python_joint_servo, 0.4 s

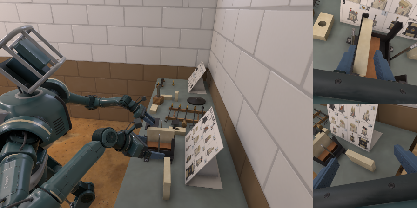R joints 68 82 -53 128 -110 53 31, 489 -274 348, 79 30 -54, 36 -93 0, 110. L joints 44 41 -44 106 -143 61 27, 596 167 188, 74 -28 -61, -36 -93 0, 38. Torso joints 359. Base. Camera 347 -861 826, 23 87 -44, 97 -24 2
right.servo_j([1.193, 1.423, -0.918, 2.237, -1.913, 0.929, 0.549])
right.gripper.move(0.110)
left.servo_j([0.774, 0.712, -0.771, 1.845, -2.488, 1.067, 0.478])
left.gripper.move(0.038)
torso.move(0.359)
base.move(0.000, 0.000, 0.000)

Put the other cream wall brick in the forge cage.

left.servo_j([0.785, 0.734, -0.755, 1.889, -2.464, 1.105, 0.487])
